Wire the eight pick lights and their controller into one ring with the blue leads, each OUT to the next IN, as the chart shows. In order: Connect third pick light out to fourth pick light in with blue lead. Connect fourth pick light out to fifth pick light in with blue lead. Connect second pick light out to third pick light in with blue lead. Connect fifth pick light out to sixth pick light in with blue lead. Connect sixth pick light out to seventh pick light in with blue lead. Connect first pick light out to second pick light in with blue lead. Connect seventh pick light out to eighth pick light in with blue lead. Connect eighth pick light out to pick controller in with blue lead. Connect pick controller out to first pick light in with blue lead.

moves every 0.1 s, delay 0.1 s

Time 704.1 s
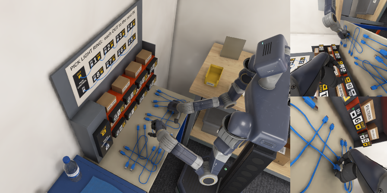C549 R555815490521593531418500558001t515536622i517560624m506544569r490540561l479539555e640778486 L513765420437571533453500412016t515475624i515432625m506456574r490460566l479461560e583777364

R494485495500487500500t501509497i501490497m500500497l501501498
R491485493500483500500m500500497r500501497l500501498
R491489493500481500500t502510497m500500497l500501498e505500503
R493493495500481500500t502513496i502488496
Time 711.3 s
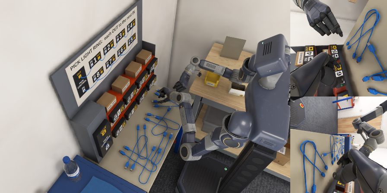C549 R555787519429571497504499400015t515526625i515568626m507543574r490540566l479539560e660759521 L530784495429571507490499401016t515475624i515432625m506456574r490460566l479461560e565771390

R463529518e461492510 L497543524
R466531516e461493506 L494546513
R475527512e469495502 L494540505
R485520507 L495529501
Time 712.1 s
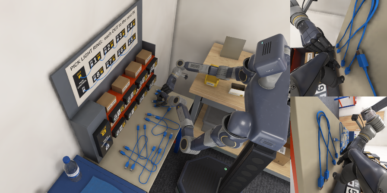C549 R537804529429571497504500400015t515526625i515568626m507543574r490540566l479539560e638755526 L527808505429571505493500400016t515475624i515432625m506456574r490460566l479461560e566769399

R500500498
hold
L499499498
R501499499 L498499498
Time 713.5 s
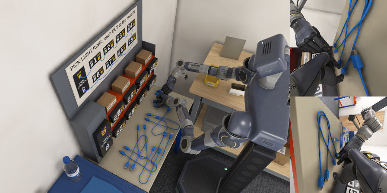C549 R537805529429571497504500400015t515526625i515568626m507543574r490540566l479539560e638755526 L527813505430571504494500400010t515471624i516434625m506457574r490460566l479461559e567769399

L501505499500499500500
hold
hold
L500500498
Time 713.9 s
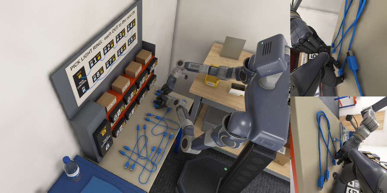C549 R537804529429571497504500400015t515526625i515568626m507543574r490540566l479539560e638755526 L527815505429571504494500400014t514473624i515433625m506456574r490460566l478461560e567769400

Lt501495500i500503500
Lt501494500i501504500
hold
Lt501495500i501505500
Lt500496500
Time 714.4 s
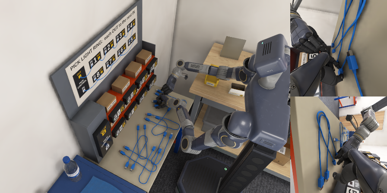C549 R537804529429571497504500400015t515526625i515568626m507543574r490540566l479539560e638755526 L527815505429571504494500400007t515468624i515435625m506456574r490460566l478461560e567769400

Lt500496500i500505500
Lt500496500i500506500
Lt501493498i501508498m500500499
L500501498500500500500t503481493i504520492m500500497r500500497l501499498
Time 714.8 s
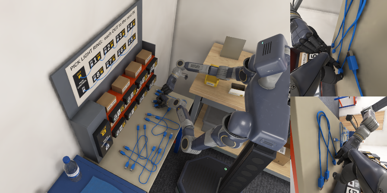C549 R537804529429571497503500400015t515526625i515568626m507543574r490540566l479539560e638755526 L527815505429571504494500400004t515466625i515438626m506456574r490460566l478461560e567770400

Lt504469485i506531484
L501499497t504467483i506533482m500500497r500500497l501500497
L504493493500500500500i506534482m500500497r500500497l501500498
R499499498 L507485488t504468484m500500497r500500497l500500498
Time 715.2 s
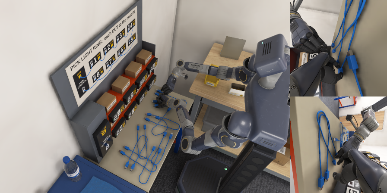C549 R537805529429571497504500400015t515526625i515568626m507543574r490540566l479539560e638755526 L527815504429571504494500400001t515463624i517439625m506456571r490460563l479460557e567770399

R494500492 L506481480t504474489i504527488m500500497r500500497l500500498
R488502485 L503482473t504480493i503521492m500500497r500500497l500500498
R481506476 L500488472500501500500t504477490i504525489m500500497l500499498
R476507472 L497493476t505473488i505528487m500500497r500499497l500499498
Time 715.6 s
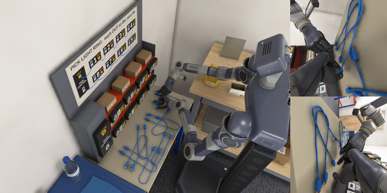C549 R533805525429571497503500400015t515525625i515568626m507543574r490540566l479539560e636755525 L529808495429571505494500400001t515464624i516439626m507456567r490460559l479460554e571773391

R480506476 L497497486t504470486i505531485m500500497l500499498
R487504484e489499498 Lt504477491i504524490m500500497l500499498
R494502491 Lt503485495i503517494r500499498l500499498
Lm500499498
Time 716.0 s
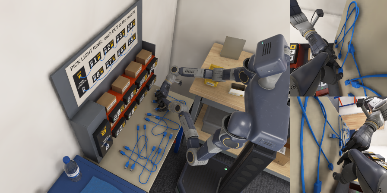C549 R525808516429571497503500400015t515526625i515568626m507543574r490540566l479539560e630756523 L528807491429571505493500400001t515464624i515439625m507456564r490459557l478459552e574775386

Lr499498499
hold
R500499499
R500499499
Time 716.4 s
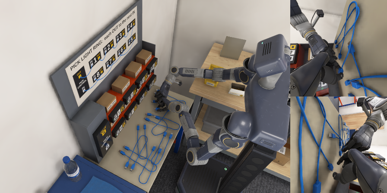C549 R525808516429571497503500400015t515526625i515568626m507543574r490540566l479539560e629756523 L529807491429571505493500400002t515465624i516439626m507455562r490457556l478458551e574775386

hold
L501499499
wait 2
L501500499
hold
R500502498t500501500i499498500
R499507497501500500500
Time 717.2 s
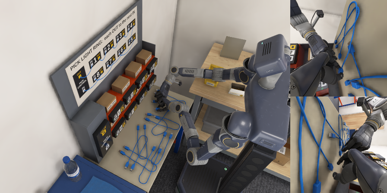C549 R525808516429571497504500400015t515526625i515568626m507543574r490540566l479539560e629756523 L529807491429571505493500400002t515465624i516439626m507455562r490457556l478458551e574775386

R499510497i500499500
R499510498
R500509499
R500509499
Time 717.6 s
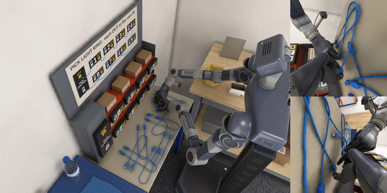C549 R524813515429571498504500400014t515526625i515567626m507543574r490540566l479539560e628757522 L529807491429571505493500400002t515465624i516439626m507455562r490457556l478458551e574775386

R501506499
R501503499
hold
Ri500499500
hold
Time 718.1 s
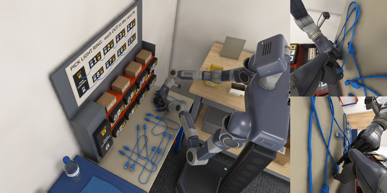C549 R525815515429571498503500400014t515526625i515567626m507543574r490540566l479539560e627757521 L529807491429571505493500400002t515465624i516439626m507455562r490457556l478458551e574775386

Rt500505500i500494500
hold
Rt501506500i501493500
Rt500505500i501492500
Rt500505500i501492499
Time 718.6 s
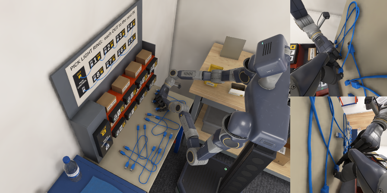C549 R525815515429571498504500400007t515532625i515563626m507543574r490540566l479539560e627757521 L529807491429571505493500400002t515465624i516439626m507455562r490457556l478458551e574775386

Rt500505500i501491499
Rt501507497i502489496
Rt502520492i504476490m500500497r500500498l500500498
Rt504532484i507466482r500500497
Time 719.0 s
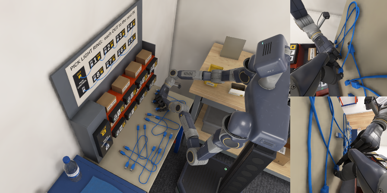C549 R525815515429571498504500400003t515533625i515560626m507543574r490540566l479539560e627757521 L529807491429571505493500400002t515465624i516439626m507455562r490457556l478458551e574775386

Rt504535483i507465481m500500497l501500497
Rm500500497r500500497 L497498495500501500500
Rm500500497r500500497l501501498 L491495489
Rt505533484m500500497l500500498 L481491484500504500500
